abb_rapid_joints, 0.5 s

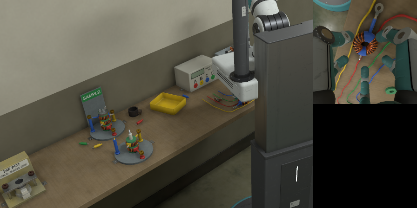R joints 6 52 131 -7 -3 10, 381 -33 53, 0 0 -100, 99 -16 0, 70, tips 0 -43 147, 41 -13 146, 26 35 146, -25 35 146, -41 -13 146. Torso joints 877. Base. Camera -1180 730 1078, 84 -16 -51, -27 -95 -14
MoveAbsJ [6.3,52.0,130.6,-7.0,-2.5,9.8], vmax, fine, tool0;
g_MoveTo 70.4;
Set_thumb [0.0,-43.4,146.5];
Set_index [41.1,-13.0,146.2];
Set_middle [25.7,34.8,146.2];
Set_ring [-25.0,34.8,146.3];
Set_little [-40.6,-12.9,146.2];
Set_torso [876.8];
Set_base [0.0,0.0,0.0];

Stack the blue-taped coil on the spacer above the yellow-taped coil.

MoveAbsJ [6.0,58.0,127.5,0.8,-5.8,2.5], vmax, fine, tool0;
g_MoveTo 70.3;
Set_thumb [0.0,-43.3,146.7];
Set_index [40.4,-13.2,146.4];
Set_middle [25.9,34.8,146.4];
Set_ring [-25.2,34.8,146.2];
Set_little [-40.8,-13.1,146.1];
Set_base [0.0,-0.1,0.0];
